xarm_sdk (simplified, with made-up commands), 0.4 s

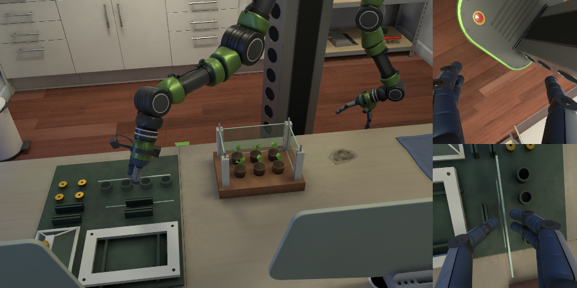R 213 -872 877, -28 -24 -93, -87 47 14, 15, tips 0 -17 145, 12 16 147, -12 16 147. L 78 217 562, -28 -19 -94, -77 -53 34, 126, tips 0 75 145, 12 -74 147, -12 -74 147. Base. Camera 1033 -1079 1640, -67 39 -63, 52 85 -3
right.set_servo_cartesian([212.9, -871.7, 876.7, 171.5, -20.1, -115.1])
right.set_gripper_position(103)
right.move_thumb(0.0, -16.8, 145.2)
right.move_index(11.5, 15.6, 146.6)
right.move_middle(-11.5, 15.7, 146.9)
left.set_servo_cartesian([77.9, 216.8, 561.6, 160.1, -0.1, -55.4])
left.set_gripper_position(850)
left.move_thumb(0.0, 75.2, 145.4)
left.move_index(11.5, -74.1, 146.5)
left.move_middle(-11.5, -74.1, 146.5)
base.move(0.0, 0.0, 0.0)

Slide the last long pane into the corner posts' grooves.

right.set_servo_cartesian([212.4, -871.9, 859.3, 171.4, -19.8, -115.2])
right.set_gripper_position(104)
right.move_index(11.5, 15.7, 146.6)
right.move_middle(-11.5, 16.1, 146.8)
left.set_servo_cartesian([77.9, 216.8, 561.5, 160.0, -0.1, -55.4])
